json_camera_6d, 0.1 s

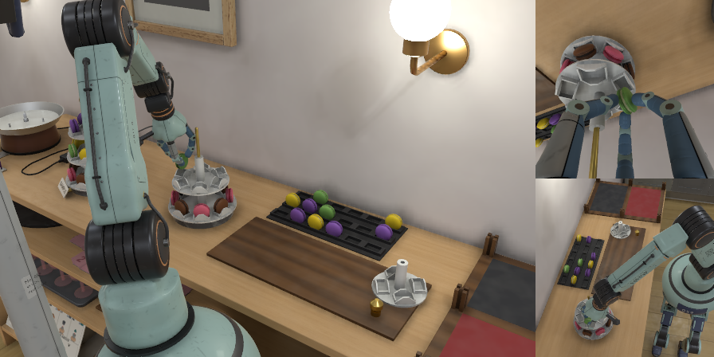R -232 -58 1454, 18 69 70, -9 -70 71, 22, tips 0 -18 147, 17 10 147, -16 10 146. Base. Camera 1656, -1 -88 -48
{"arm": {"position": [-0.232, -0.058, 1.454], "rotation": [-0.981, 0.185, 0.063, -0.086, -0.700, 0.709], "gripper": 0.022, "thumb": [0.000, -0.018, 0.147], "index": [0.017, 0.010, 0.147], "middle": [-0.016, 0.010, 0.146]}, "base": [0.000, 0.000, 0.000]}

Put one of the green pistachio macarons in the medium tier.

{"arm": {"position": [-0.232, -0.043, 1.462], "rotation": [-0.981, 0.185, 0.063, -0.087, -0.699, 0.709], "gripper": 0.008, "thumb": [0.000, -0.014, 0.145], "index": [0.012, 0.006, 0.145], "middle": [-0.012, 0.007, 0.145]}, "base": [0.000, 0.000, 0.000]}
